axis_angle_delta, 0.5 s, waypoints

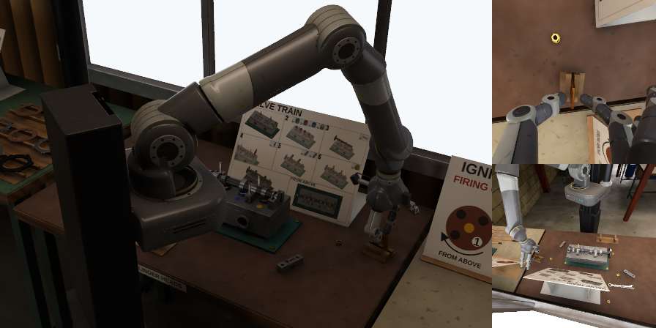R 647 -24 74, 6 2 -100, 93 35 7, 23, tips 0 -25 175, 30 124 157, 0 21 177, -30 123 159. Base. Camera -316 -1042 1078, 41 76 -51, 88 -47 0

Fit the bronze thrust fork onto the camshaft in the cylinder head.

position: 0.1 0.0 -0.3; rotation: -0.01 -1.00 0.01 0.1; gripper: 2.2; thumb: 0.0 0.1 0.2; index: 0.0 0.1 0.0; middle: 0.0 0.2 0.2; ring: 0.0 0.1 -0.2
base: 0.0 0.0 0.0
